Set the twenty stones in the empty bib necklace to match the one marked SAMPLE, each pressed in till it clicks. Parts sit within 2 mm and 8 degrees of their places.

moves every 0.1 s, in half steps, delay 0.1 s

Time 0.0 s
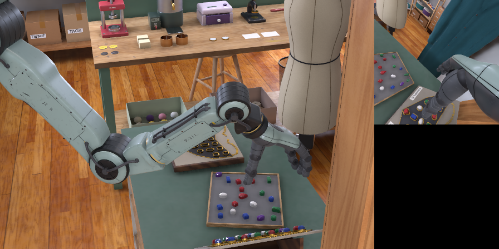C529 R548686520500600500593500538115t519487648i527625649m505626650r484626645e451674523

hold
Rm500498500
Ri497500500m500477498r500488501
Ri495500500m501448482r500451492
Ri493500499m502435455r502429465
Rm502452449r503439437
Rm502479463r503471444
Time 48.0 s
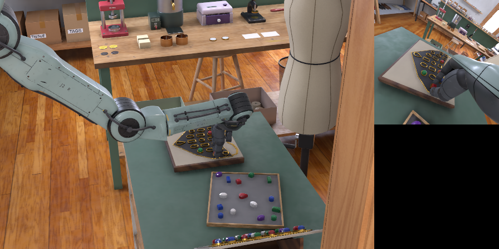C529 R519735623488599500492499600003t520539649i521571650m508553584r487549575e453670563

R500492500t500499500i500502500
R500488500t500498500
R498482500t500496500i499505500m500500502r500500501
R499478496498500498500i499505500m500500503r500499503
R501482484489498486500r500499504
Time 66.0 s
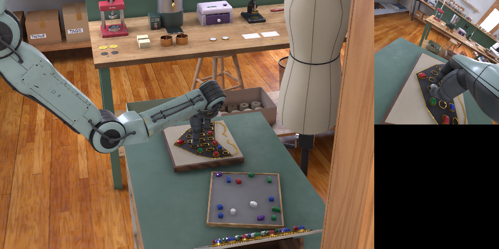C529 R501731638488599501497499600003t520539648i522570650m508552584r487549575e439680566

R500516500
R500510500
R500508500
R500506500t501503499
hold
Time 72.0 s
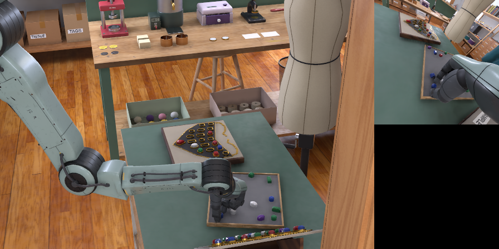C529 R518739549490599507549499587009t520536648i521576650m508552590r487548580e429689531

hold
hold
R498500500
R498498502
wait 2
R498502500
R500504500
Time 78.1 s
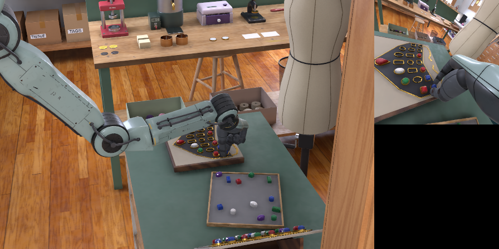C529 R527735625490599507549499587004t519538649i521571650m508553585r487549575e442679560

R500488500t500498500
R500480500t500496500i499505500m500500501r500500501
R497476496498500498500t500497500i499505500m500500503r500499503
R490482484482498493500r500499504
R485490475467498490500m500500503
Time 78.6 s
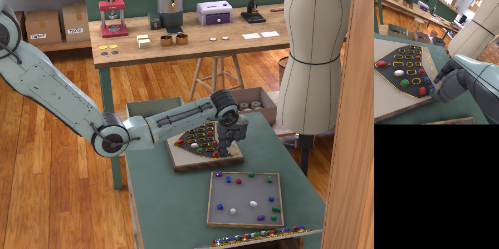C529 R527731625491599507549499587010t519535649i521575650m508553586r487549576e442680560

R488500482476498493500r500500502
R494508493m500500502
R500516498
R502520500498500500500
R500526498
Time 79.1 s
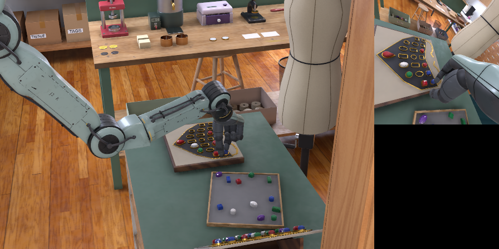C529 R525731620496600492548509587011t519535649i521576650m508553589r487548579e439681562

R498532498i499503501
R497532496i499505501
Ri499506502
Ri499508502
Ri499509503
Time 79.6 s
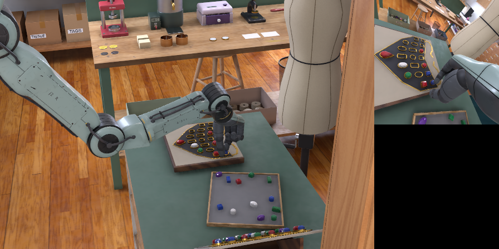C529 R525731621497600493549508587009t519535649i521573648m508553590r487548579e439681562

R496528493t501502500i499507502
R497514495t501501500i499506502
R497498495t501510498i500496499m500500498r500500499
R497482496t502521494i503483495m500499496r500500497
R503470495498504500500t503531488i505471488r500500496
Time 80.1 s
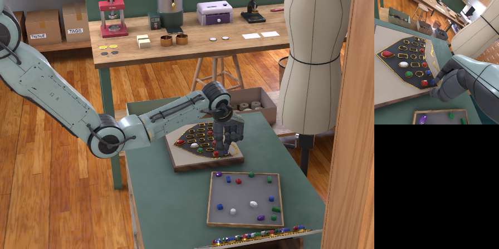C529 R525731620496600491548510587004t520540648i521573649m508553589r487548579e439681562

R521474481502520502500t503522491i504479491m500500496
R541488461506540501500t499488504i498511504m499500503r500500503
R563498440508560500500t499486504i498512504m500500503
R577504427510574500500i498512504m500500503
R580508424512580498500m500501502
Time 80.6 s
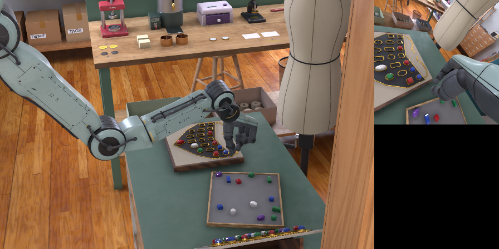C529 R536726610493600498576507565003t520541648i521573650m508552588r487548579e440681559

R576510425511580496500
R569518431511574494500
R561526440507564493500
R544530456503546493500
R527526474503528495500
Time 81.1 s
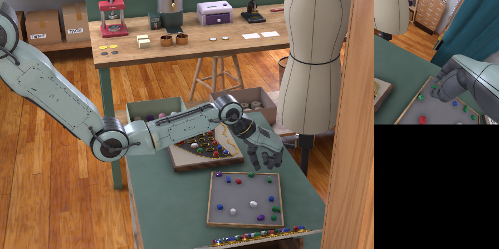C529 R555731592499599512600500503009t519537649i521576651m508553590r487548580e443680556

R512516487501514496500
Rt500501500
hold
hold
R500510502498504500500
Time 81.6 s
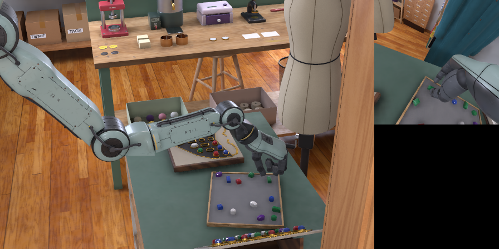C529 R557734590502599512600498494008t519537649i521576651m508553590r487548580e443680556

R500518502
R500520502500504500500
R500520500
R500516498500500500500
R500512498
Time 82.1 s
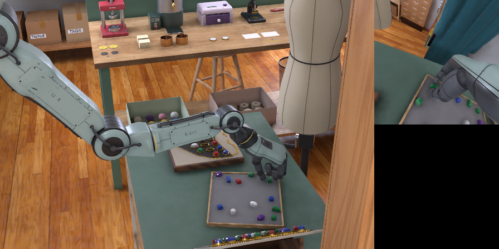C529 R558739590502599512600499491008t519538649i521576651m508553590r487548580e443679556

hold
R498504500
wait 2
R500504500t500501500i500498500
Rt500504500i500494500
hold
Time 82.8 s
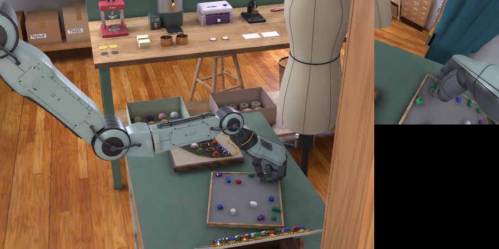C529 R558739590502599512600499491007t519538649i521576651m508553590r487548580e444679556

Rt500505500i500495500
Rt500502500i500496499m500500499
Rt501503499i501495498m500500497r500500498
Rt501504499i501495499m500499496r500500497
R500502500m500499496r500500497
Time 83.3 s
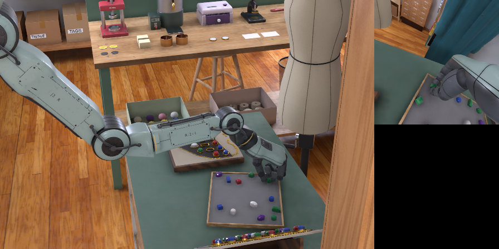C529 R558739590502599512600499491001t519541649i522569650m508553588r487548579e444679556

R500498500r500501497
R500494500t500503499i500497499m500500498
R500490500
hold
hold
